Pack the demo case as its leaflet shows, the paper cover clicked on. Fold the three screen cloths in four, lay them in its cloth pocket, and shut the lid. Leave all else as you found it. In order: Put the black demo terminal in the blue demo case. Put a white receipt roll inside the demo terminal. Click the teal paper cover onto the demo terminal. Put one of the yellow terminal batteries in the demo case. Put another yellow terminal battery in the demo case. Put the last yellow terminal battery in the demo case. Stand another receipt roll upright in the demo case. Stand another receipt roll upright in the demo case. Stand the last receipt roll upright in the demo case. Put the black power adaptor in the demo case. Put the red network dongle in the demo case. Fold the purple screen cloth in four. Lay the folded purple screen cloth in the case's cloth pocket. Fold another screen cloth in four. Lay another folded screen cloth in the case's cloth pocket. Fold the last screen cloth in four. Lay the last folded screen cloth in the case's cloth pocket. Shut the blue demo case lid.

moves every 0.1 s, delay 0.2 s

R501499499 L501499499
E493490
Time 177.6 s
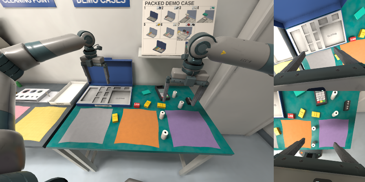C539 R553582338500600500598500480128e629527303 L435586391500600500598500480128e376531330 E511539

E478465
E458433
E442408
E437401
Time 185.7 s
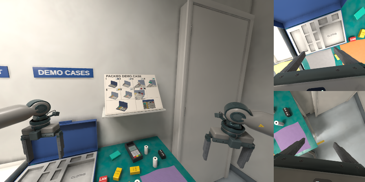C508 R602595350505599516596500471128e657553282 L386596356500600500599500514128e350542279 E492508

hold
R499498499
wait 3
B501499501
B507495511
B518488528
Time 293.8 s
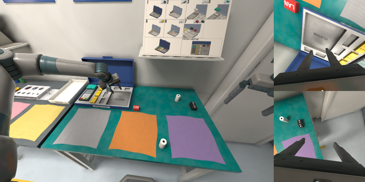C540 R629584326509599514586500448128e665542248 L463614395512589543413530462057e381531331 E506540

L524499483488488490500
L524499482487489489500
L525499482487489489500e511502507
L525499482487489489500e511503507
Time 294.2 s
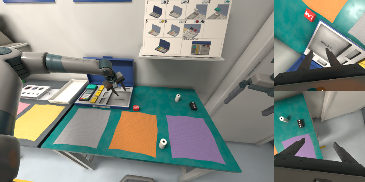C540 R629584326509599514586500448128e665542248 L472614389518593531424533445057e385532333 E506540

L525499482488489490500
L526499483488489490500
L528499484488489490500
L531499486487489489500
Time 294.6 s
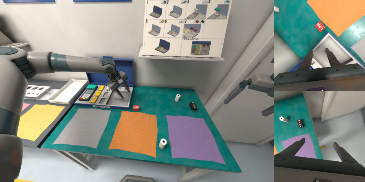C540 R629584326509599514586500448128e665542247 L482614382527594519437532429057e388533335 E506540

L533500488487489490500
L537500490489490490500
L540500492490490491500e524509513
L544500495490491491500e528508514
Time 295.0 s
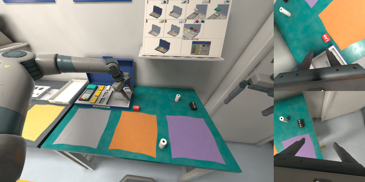C540 R629584326509599514586500448128e665542247 L493614378537593508452527417057e393537339 E506540

L547500497490491492500
L550502499491491492500
L551502500491491492500
L551501501491491491500
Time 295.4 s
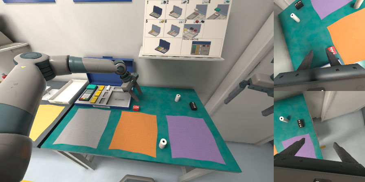C540 R629584326509599514586500448128e665542247 L510615376545589501464519409057e403540344 E506540

L551501501491491491500e534516511
L551501501491491491500e535516510
L552501501491491492500e537517509
L551501503491491492500e538520508
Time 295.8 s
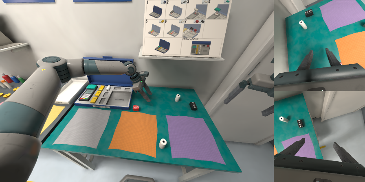C540 R629584326509599514586500448128e665542247 L529616376554584497477511403057e416545348 E506540

L550500505491492492500e540519507
L548501508494494494500e542515505
L548500510
L547500512
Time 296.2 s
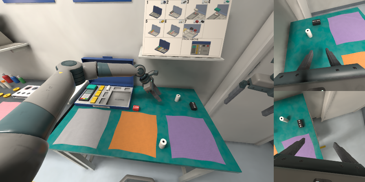C540 R628584326509599514586500448128e665542247 L548616378562578493488501401057e430551350 E506540

L546501514
L545501516
L542501516
L528500511
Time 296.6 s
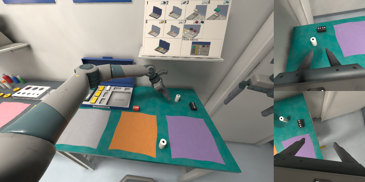C540 R628585326509599514586500448128e665542247 L565618383563577492489499401057e449556350 E506540

Le519500497
hold
hold
hold
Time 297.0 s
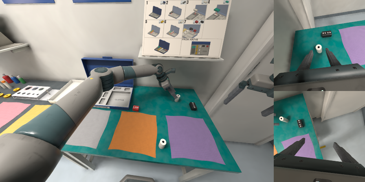C540 R628585326509599514586500448128e665542247 L575619386564577493489499401057e457557349 E506540

hold
hold
L499498499
L499498499
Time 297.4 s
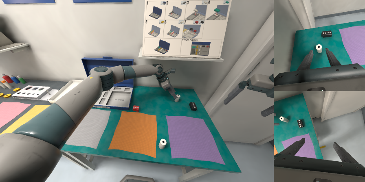C540 R628585326509599514586500448128e665542247 L575619387564577493489500401057e458557349 E506540

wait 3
L504508499
L509516498
L513523497
L513522497
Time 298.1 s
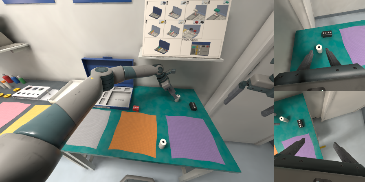C540 R628585326509599514586500448128e665542247 L576621387564577493489500401057e460559349 E506540

L509517498
L505510498
L503506499
L502505499
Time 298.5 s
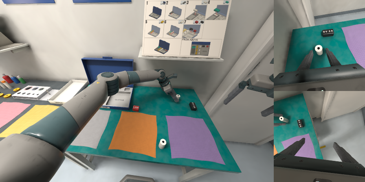C540 R628585326509599514586500448128e665542247 L580628386564577493489500401057e464564347 E506540

hold
hold
hold
L499498498500501500460
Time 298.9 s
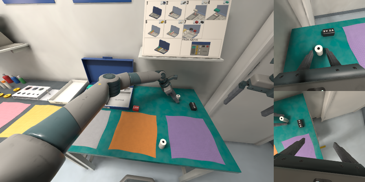C540 R628585326509599514586500448128e665542247 L581630386564577493489500401057e466565347 E506540

L499498499500501500460
L499499499500500500461
L499499499
hold
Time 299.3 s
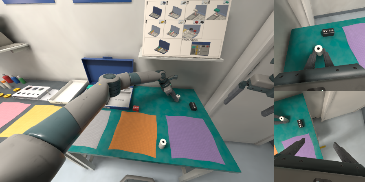C540 R628585326509599514586500448128e665542247 L581630386564577493489500401029e466565347 E506540

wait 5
L498499499
hold
hold
L495492498
L492486497
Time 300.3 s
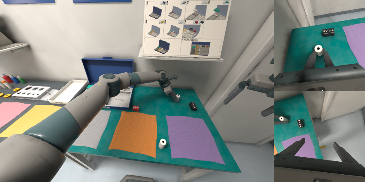C540 R628585326509599514586500448128e665542247 L581630386564577493489500401029e465565347 E506540

L490480496e489487504
L489480495e489488504
L487481495e487488504
L484483494e484489504
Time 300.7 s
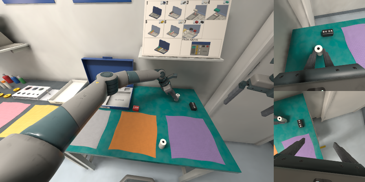C540 R628585326509599514586500448128e665542247 L579625385564577493489500401029e461561348 E506540

L477486492e474490504
L470490488e466492504
L464493486e459493503
L461495484e458492502
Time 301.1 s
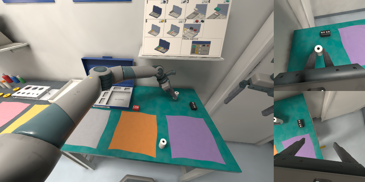C540 R628584326509599514586500448128e665542248 L572619383564577493489500401029e451555350 E506540

L459496484
L459496485
L458495487
L458496488500502500500e461496497
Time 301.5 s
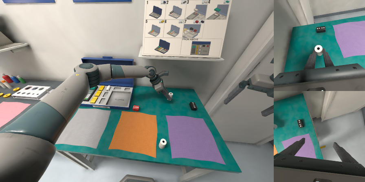C540 R628584326509599514586500448128e665542247 L558618378564577494490500401029e435552351 E506540

L457497490504505503500
L456498492508508507500
L455497494511510509500
L454497496511511510500e476482494
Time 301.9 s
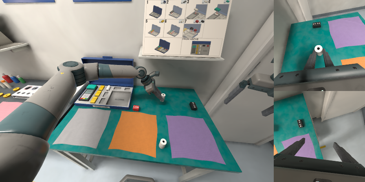C540 R628584326509599514586500448128e665542247 L543617374562578494486503401029e421548349 E506540

L453497498511511510500e476481493
L453497499512511510500e479481493
L453497499512511510500e478483492
L453498499512511510500e478483491
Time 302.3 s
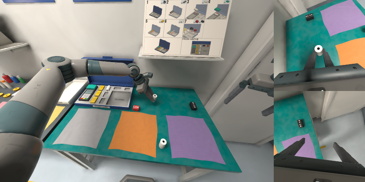C540 R628584326509599514586500448128e665542247 L527616373552585498472515405029e411541346 E506540

L454497499511511510500
L454497500512511510500
L455497501512511510500
L456498502512511510500
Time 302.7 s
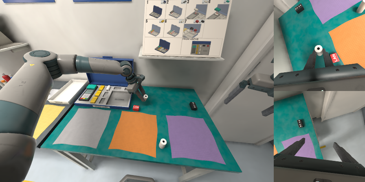C540 R629584326509599514586500448128e665542247 L510615373541591505457525413029e402535343 E506540

L458498503512511510500e481487489
L460497504512510510500
L462498505512511510500
L463498506512511511500
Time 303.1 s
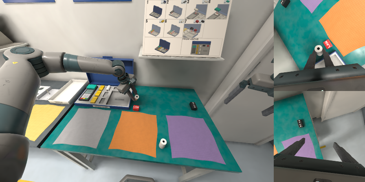C540 R629584326509599514586500448128e665542247 L495615375531594515442531425029e394531338 E506540

L465499507512511511500
L467498509512511510500
L469499509512511510500e490493492
L470499510513511510500
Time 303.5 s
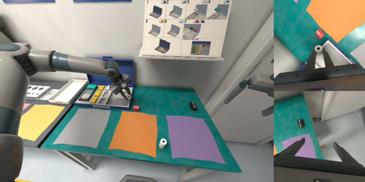C540 R629584326509599514586500448128e665542247 L482614377522594525428533439029e388528334 E506540

L472499510513511510500
L472499511513511510500
L472499511513511510500
L472498511513511511500
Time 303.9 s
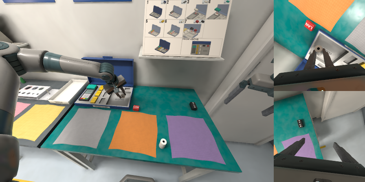C540 R629584326509599514586500448128e665542248 L471614381515591538417532455029e383527331 E506540

L472498511513511510500
L473498511512511510500
L473499511512511510500
L473498511513511510500e486502489
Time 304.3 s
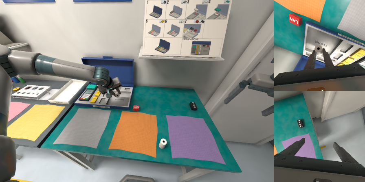C540 R629584326509599514586500448128e665542248 L461614386509586550408526473029e378527327 E506540

L473498511513511510500e484504488
L474498511513511510500
L474498510513511510500e480515486
L474499510513511510500e477522484
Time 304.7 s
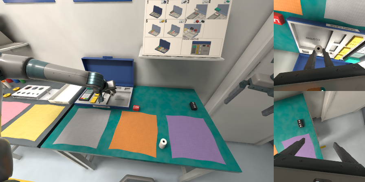C540 R629584327509599514586500448128e665542248 L452613390507578562402517490029e371529323 E506540

L476499510513512510500e477522483
L478500510512511510500e481519485
L482503509508507507500e485518488
L484506508504503503500e488519490
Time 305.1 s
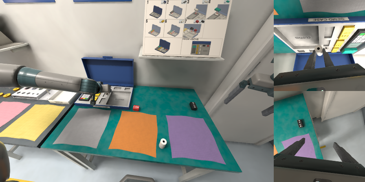C540 R629584327509599514586500448128e666542248 L443614394508568573400505506029e364536317 E506540

L488509507e492515494
L490510507e496511497
L491511506
L492512506
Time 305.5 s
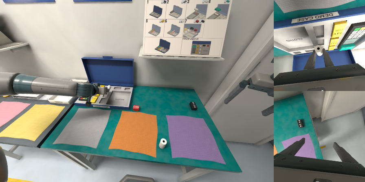C540 R629584327509599514586500448128e666542248 L438616397508565576401500511029e360541314 E506540

hold
L497503501
hold
hold
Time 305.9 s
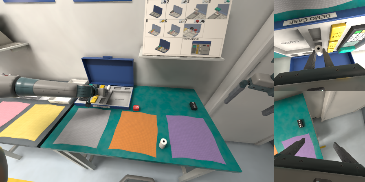C540 R629584327509599514586500448128e666542248 L436620400508564576401500511029e360543313 E506540

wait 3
L501499500
hold
hold
L500499499
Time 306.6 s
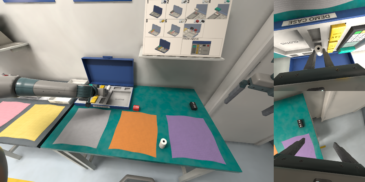C540 R629584327509599514586500448128e666542248 L436620400508564576401500511029e360543314 E506540

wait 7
L500501499
L500503499
L499504499
L499503499
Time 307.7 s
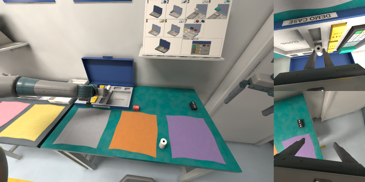C540 R629584327509599514586500448128e666542248 L436620400508565576401500511029e360543314 E506540

L499503499
L500503499
L500503499
L500503499
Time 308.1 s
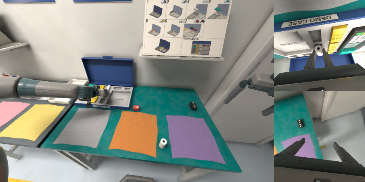C540 R629584327509599514586500448128e666542248 L436622400508564576401500511029e360544314 E506540

hold
hold
hold
hold
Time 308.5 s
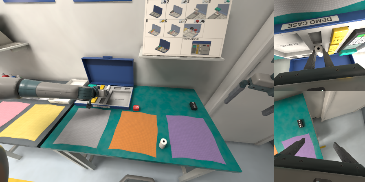C540 R629584327509599514586500448128e666542248 L436623400508564576401500511029e360545314 E506540

L499499499500500500510
hold
hold
hold
hold
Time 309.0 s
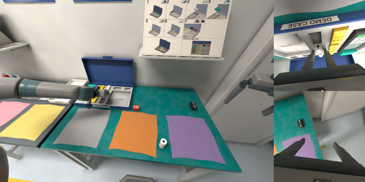C540 R629584327509599514586500448128e666542248 L436623400508565576401500511039e360545314 E506540

hold
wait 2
L500493496
L500486494
L499481492
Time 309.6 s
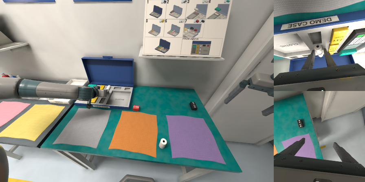C540 R629584327509599514586500448128e666542248 L436622399508565576401500511039e360544314 E506540

L499480491
L501481490
L504483488499500499518
L510488485495497497500
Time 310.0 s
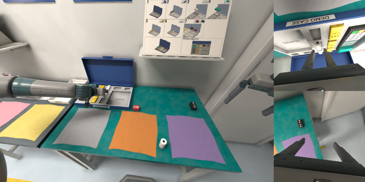C540 R629584327509599514586500448128e666542248 L436616396508564576401500511039e358541312 E506540

L516493481490493494500
L522497477487491493500
L525499475485490492500
L526499473485490492500e519484518
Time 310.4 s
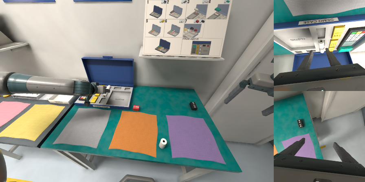C540 R629584327509599514586500448128e666542248 L441613390507571570400507504057e361538314 E506540

L526499473485490492500
L527500473485490492500
L527500474485490492500
L527499474485490491500
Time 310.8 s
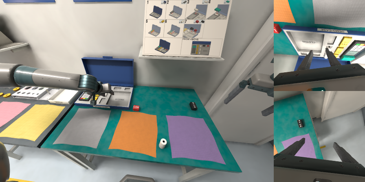C540 R629584327509599514586500448128e666542248 L450613381507582556402516489057e367533320 E506540

L527499474485490491500
L527499473485490491500
L527499473485490492500
L527499473485490492500e517495512
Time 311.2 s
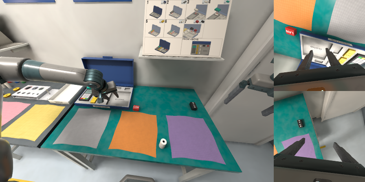C540 R629584327509599514586500448128e666542248 L461613371510591541407523473057e373531325 E506540

L528498473485490491500e514496510
L528498473485490491500
L528497473485491491500
L528498473485491491500
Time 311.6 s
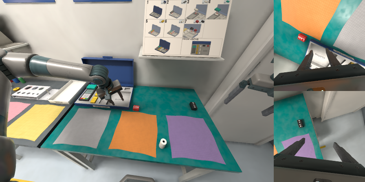C540 R629584327509599514586500448128e665542248 L472613361517596523415526454057e379529329 E506540

L529499471485491491500
L530500470485490492500
L531500468486490492500e513505510
L532500467486490492500e513506510
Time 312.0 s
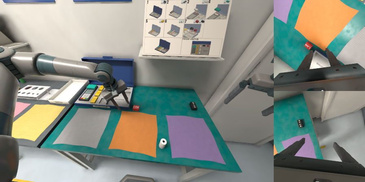C540 R629584327509599514586500448128e665542248 L482612352524597510423525441057e383531332 E506540

L533502465486491491500e514509510
L534503464486491491500
L535503463487492492500
L536503460487492492500
